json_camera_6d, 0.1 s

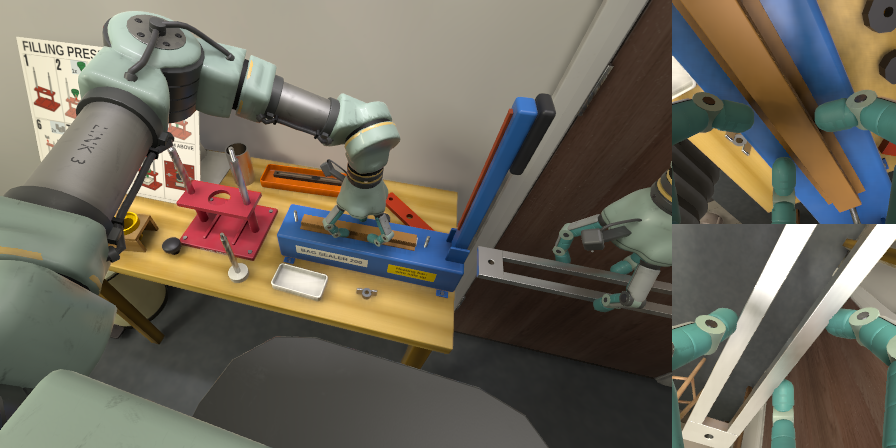R 369 72 469, 0 64 77, 25 -75 62, 68, tips 0 -44 147, 36 20 146, -36 20 146. L 48 16 672, 0 63 77, 24 -75 61, 45, tips 0 31 132, 26 -15 132, -26 -15 132. Base. Head 17 50. Camera 1478, 0 -64 -77
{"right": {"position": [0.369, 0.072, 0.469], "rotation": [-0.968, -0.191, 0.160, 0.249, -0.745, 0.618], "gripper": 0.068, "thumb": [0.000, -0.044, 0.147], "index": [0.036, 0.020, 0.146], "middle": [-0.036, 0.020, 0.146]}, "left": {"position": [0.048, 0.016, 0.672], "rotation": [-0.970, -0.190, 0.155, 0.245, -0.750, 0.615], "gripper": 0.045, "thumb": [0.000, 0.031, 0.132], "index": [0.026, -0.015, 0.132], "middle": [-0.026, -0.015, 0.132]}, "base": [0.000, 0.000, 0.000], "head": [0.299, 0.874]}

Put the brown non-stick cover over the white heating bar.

{"right": {"position": [0.369, 0.072, 0.468], "rotation": [-0.968, -0.190, 0.162, 0.249, -0.745, 0.619], "gripper": 0.052, "thumb": [0.000, -0.034, 0.144], "index": [0.030, 0.013, 0.145], "middle": [-0.030, 0.013, 0.145]}, "left": {"position": [0.048, 0.016, 0.672], "rotation": [-0.970, -0.189, 0.155, 0.245, -0.750, 0.615], "gripper": 0.047, "thumb": [0.000, 0.032, 0.132], "index": [0.027, -0.016, 0.132], "middle": [-0.027, -0.016, 0.132]}, "base": [0.000, 0.000, 0.000], "head": [0.297, 0.873]}
